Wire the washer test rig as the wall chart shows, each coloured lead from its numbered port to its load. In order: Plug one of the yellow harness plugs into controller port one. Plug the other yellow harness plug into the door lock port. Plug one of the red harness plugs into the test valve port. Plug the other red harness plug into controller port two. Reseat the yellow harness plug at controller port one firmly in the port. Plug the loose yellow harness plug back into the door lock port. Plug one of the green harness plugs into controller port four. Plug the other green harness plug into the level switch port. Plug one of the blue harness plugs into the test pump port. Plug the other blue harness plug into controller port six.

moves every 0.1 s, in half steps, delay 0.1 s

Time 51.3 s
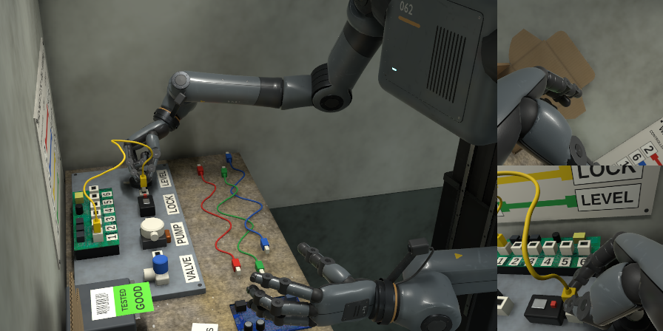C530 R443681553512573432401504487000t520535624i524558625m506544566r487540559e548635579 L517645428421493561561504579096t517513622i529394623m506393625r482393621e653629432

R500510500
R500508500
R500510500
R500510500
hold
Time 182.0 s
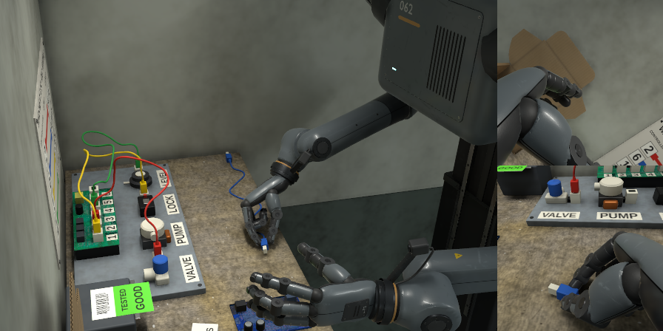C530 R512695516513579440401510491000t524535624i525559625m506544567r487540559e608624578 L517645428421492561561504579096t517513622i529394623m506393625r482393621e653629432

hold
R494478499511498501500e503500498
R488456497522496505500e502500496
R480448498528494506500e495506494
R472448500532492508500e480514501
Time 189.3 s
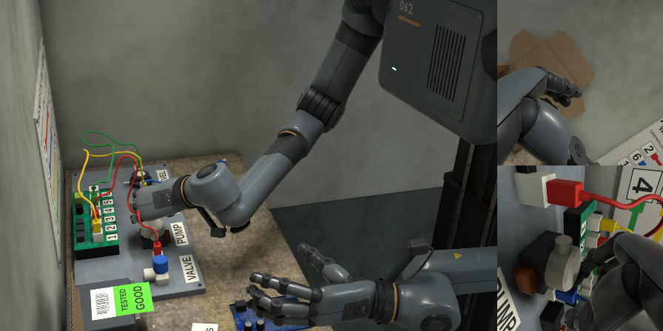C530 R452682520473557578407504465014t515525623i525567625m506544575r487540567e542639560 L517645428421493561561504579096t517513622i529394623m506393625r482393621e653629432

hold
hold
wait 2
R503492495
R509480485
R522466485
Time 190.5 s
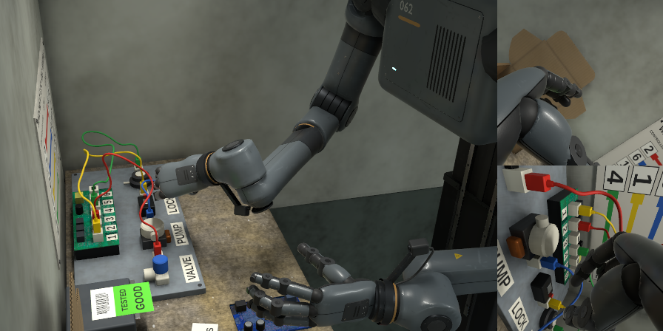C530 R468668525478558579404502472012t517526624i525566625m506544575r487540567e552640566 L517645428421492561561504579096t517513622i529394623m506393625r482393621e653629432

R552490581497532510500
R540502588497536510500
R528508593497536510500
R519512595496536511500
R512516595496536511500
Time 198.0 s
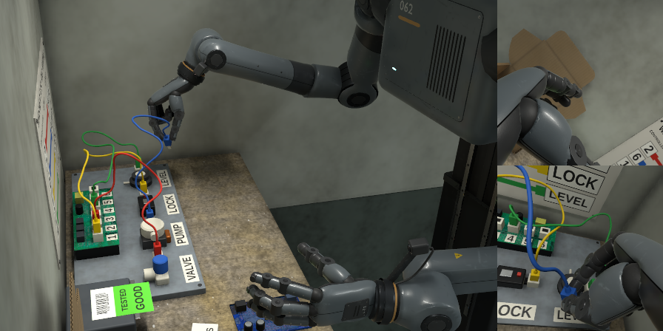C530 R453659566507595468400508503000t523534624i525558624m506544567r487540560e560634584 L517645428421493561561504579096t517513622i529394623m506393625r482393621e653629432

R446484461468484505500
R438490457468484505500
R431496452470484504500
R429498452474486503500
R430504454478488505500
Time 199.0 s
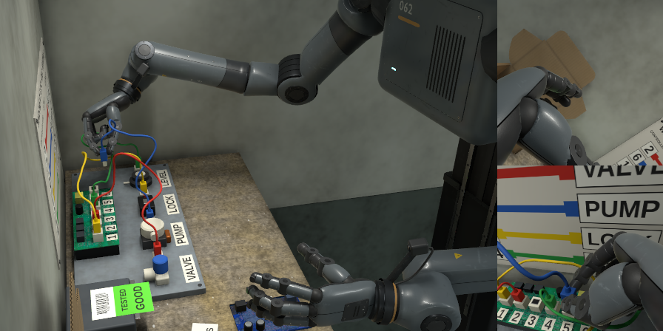C530 R421662545514575435402500479000t523534624i525558624m506544567r487540560e526627573 L517645428421493561561504579096t517513622i529394623m506393625r482393621e653629432

R475540504
R481538505
R487532506
R491518505
hold
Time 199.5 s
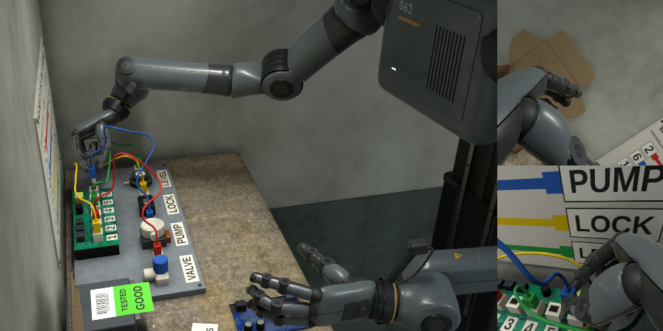C530 R416672546514575435402500479000t523534624i525558624m506544567r487540560e519623570 L517645428421493561561504579096t517513622i529394623m506393625r482393621e653629432

hold
R503500500
hold
R500502500498498501500
R499504498499490506500
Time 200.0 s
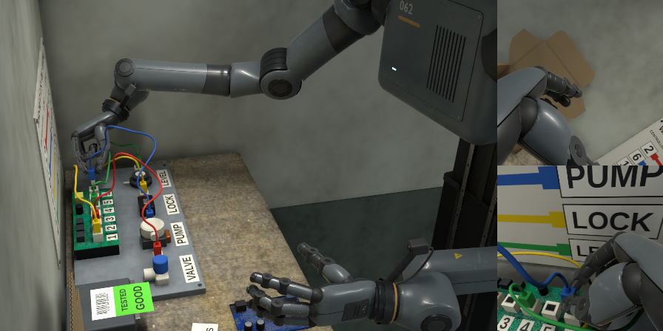C530 R416672547513575436402500479000t523534624i525558624m506544567r487540560e519623570 L517645428421492561561504579096t517513622i529394623m506393625r482393621e653629432

R500508500499484508500
R500510500498488504500
R498510501
R500510500
R500510500
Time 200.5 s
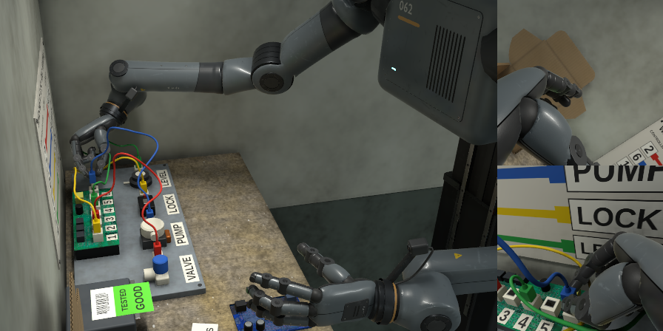C530 R415675547516575436404496471000t523534624i525558624m506544567r487540560e515620569 L517645428421493561561504579096t517513622i529394623m506393625r482393621e653629432

R500510500
R500510500
R502512499
R502512499
hold
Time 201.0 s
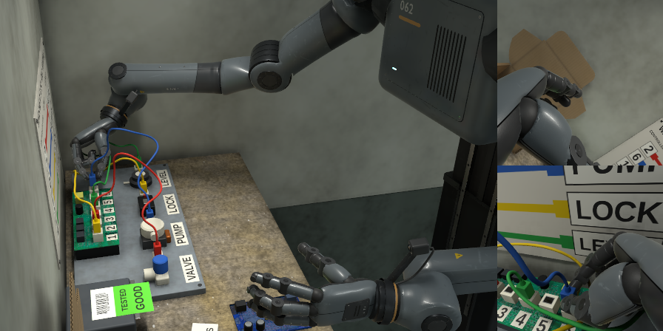C530 R415676547516575436404495471000t524534624i525558624m506544567r487540560e513619568 L517645428421492561561504579096t517513622i529394623m506393625r482393621e653629432

hold
hold
R503512500
R504518499
R506522498502500499500
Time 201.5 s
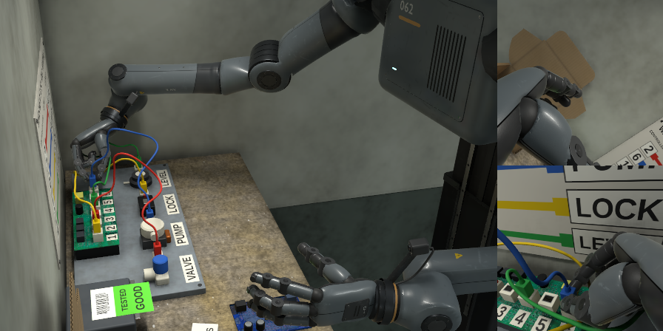C530 R415677547516575436404495471000t524534624i525558624m506544567r487540560e513618568 L517645428421492561561504579096t517513622i529394623m506393625r482393621e653629432

R506526498
R508530497
R509532498
R509534495
R508528497
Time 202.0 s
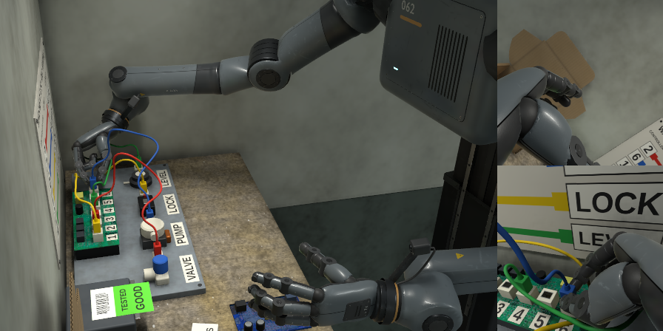C530 R416679547515575436404494471000t526535623i525559624m506544567r487540560e512618568 L517645428421492561561504579096t517513622i529394623m506393625r482393621e653629432

R509528495
R508524497
R502512496
R499498496
R499494496
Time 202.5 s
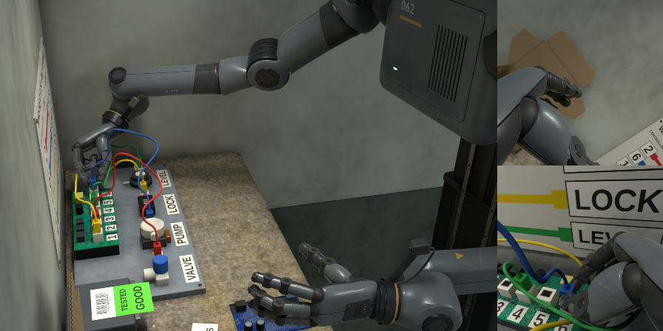C530 R416679547516575436404495471000t526535623i525559625m506544567r487540560e513618568 L517645428421492561561504579096t517513622i529394623m506393625r482393621e653629432

R500492497
R500492497
hold
hold
hold
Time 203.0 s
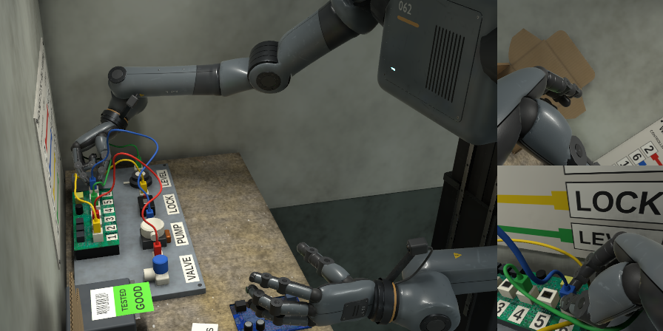C530 R415679547516575436404496471000t525535624i525559625m506544567r487540560e513619568 L517645428421493561561504579096t517513622i529394623m506393625r482393621e653629432

Rt502524490i498476488m500500503r500500502
Rt492491500i500507500m500499507r500499506
Rt490484499i501514500m500500507
Rt489482499i502517500m500501505r500500505
Rt492484498i502516500
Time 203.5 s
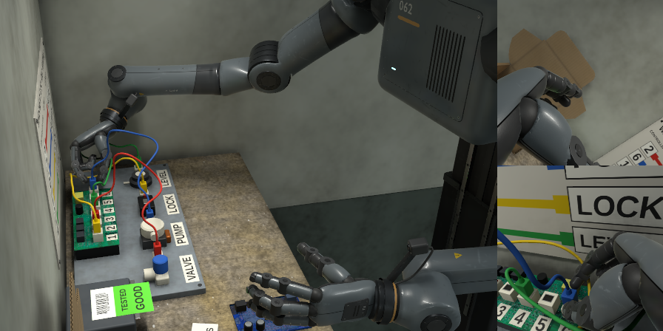C530 R415678546516575436404496471017t516523623i526569624m506543574r487540565e513619568 L517645428421492561561504579096t517513622i529394623m506393625r482393621e653629432

Rt495490499i501510500
Ri501504500
Rt503512500i499493500m500500499r500500499
Rt506526497i498480497m500500497r500500497
Rt507536492i497471492
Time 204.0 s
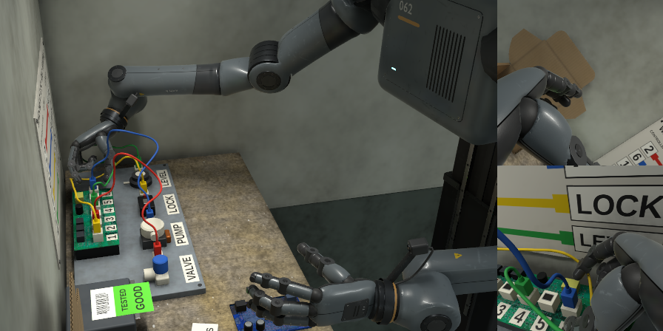C530 R415678546516575436404496471016t514525622i526570624m506544573r487540565e513619568 L517645428421493561561504579096t517513622i529394623m506393625r482393621e653629432

Rt505528491i498475491m500500497r500500497
Rt501485503i501511503m500500503r500500503
Rt501477505i501515504
R500490500504500502500t502474505i502517504
R501472502508500504500i501508501m500500501
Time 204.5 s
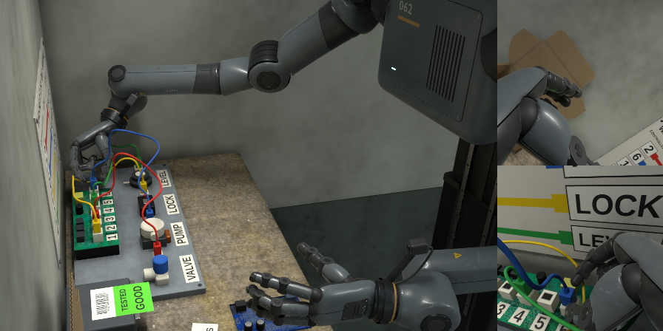C530 R415677547516576437404496471021t517521624i526571625m506544575r487540567e514620569 L517645428421493561561504579096t517513622i529394623m506393625r482393621e653629432

R501450504512500503500
R502432506517500505500t500498500
R509422508521500507500t500501500i500499500
R520422509521500507500t499506500i500498500
R540434514517500505500t499507499i500497500
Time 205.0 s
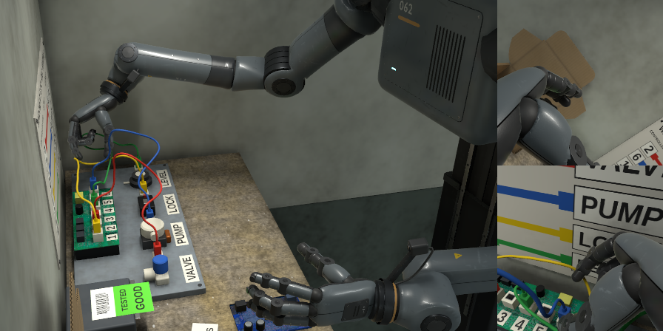C530 R417659549511586451405495471026t518516624i526573625m506544575r487540567e524624575 L517645428421492561561504579096t517513622i529394623m506393625r482393621e653629432

R566454522511500501500
R582474526507502499500
R589490529503502500500t500501500
R589500529503500500500
R588504527502500499500
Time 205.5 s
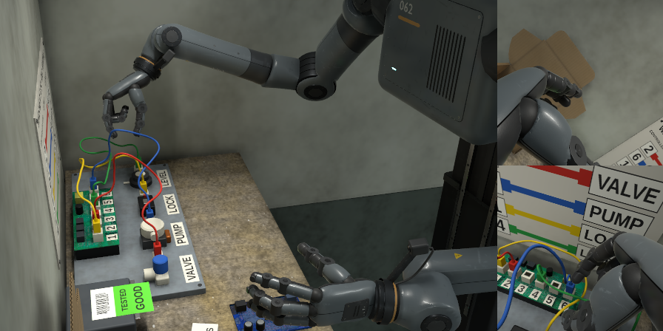C530 R439653557508590458404496472020t517521623i526571625m506544575r487540567e545630585 L517645428421492561561504579096t517513622i529394623m506393625r482393621e653629432

R587506526502502499500e583516508
R586510524502502499500
R583514524502502499500
R580516523504502499500
R579516522504502499500
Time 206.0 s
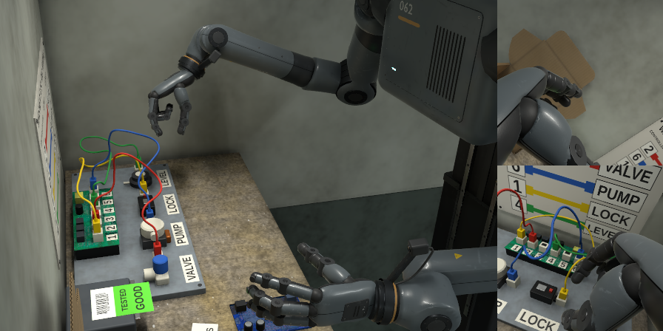C530 R462655563507592460403496475020t517521624i526571625m506544575r487540567e569633587 L517645428421492561561504579096t517513622i529394623m506393625r482393621e653629432

R577516520503502500500
R568516518503502500500
R552512515
R530508509502500499500
R511504504
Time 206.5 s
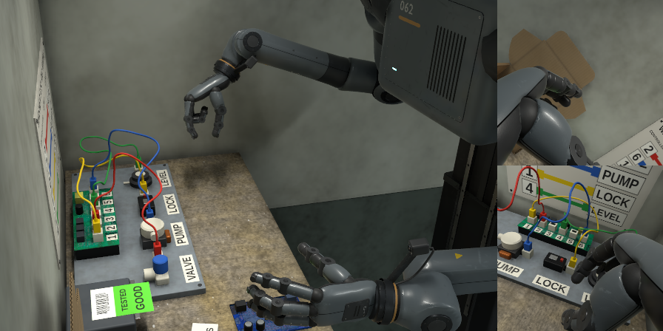C530 R478659568506593463403496476020t517521624i526571625m506544575r487540567e586631585 L517645428421492561561504579096t517513622i529394623m506393625r482393621e653629432

hold
hold
hold
hold
hold
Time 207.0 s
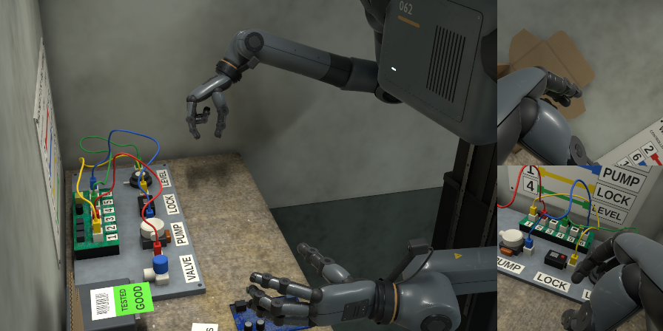C530 R478659568506593463403497476020t517521624i526571625m506544575r487540567e586631585 L517645428421492561561504579096t517513622i529394623m506393625r482393621e653629432

hold
hold
hold
hold
hold
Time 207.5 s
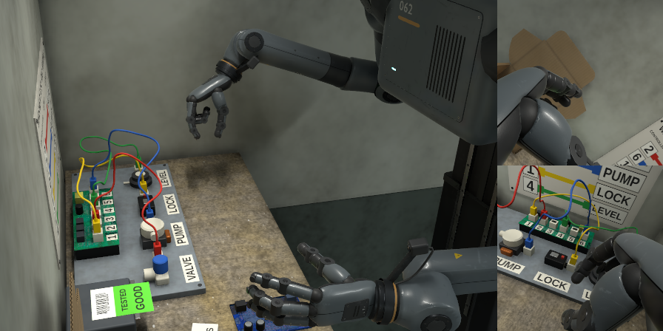C530 R478659568506593463403497476020t517521624i526571625m506544575r487540567e586631585 L517645428421493561561504579096t517513622i529394623m506393625r482393621e653629432

hold
hold
hold
hold
hold
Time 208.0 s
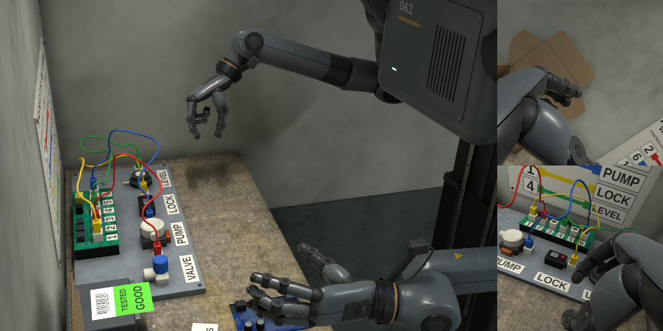C530 R478659568506593463403497476020t517521624i526571625m506544575r487540567e586631585 L517645428421492561561504579096t517513622i529394623m506393625r482393621e653629432

done
